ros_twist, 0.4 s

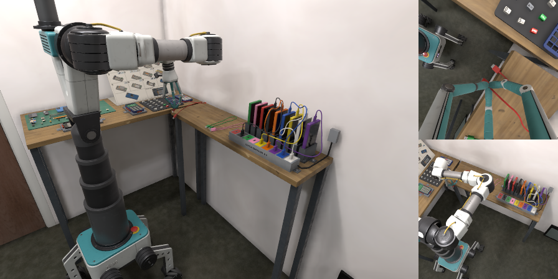R 488 122 911, 10 0 -100, 99 -5 10, 0, tips 0 -6 198, 5 4 199, -5 4 199. Base. Camera -181 -922 1358, 58 66 -47, 75 -66 0

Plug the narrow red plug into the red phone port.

twist: {linear: {x: -0.002, y: 0.000, z: 0.002}, angular: {x: 0.00, y: 0.00, z: 0.00}}
gripper: {position: 0.009}
thumb: {thumb_x: 0.000, thumb_y: 0.006, thumb_z: -0.003}
index: {index_x: -0.009, index_y: -0.005, index_z: -0.005}
middle: {middle_x: 0.009, middle_y: -0.006, middle_z: -0.004}
cmd_vel: {linear: {x: 0.000, y: 0.000}, angular: {z: 0.000}}
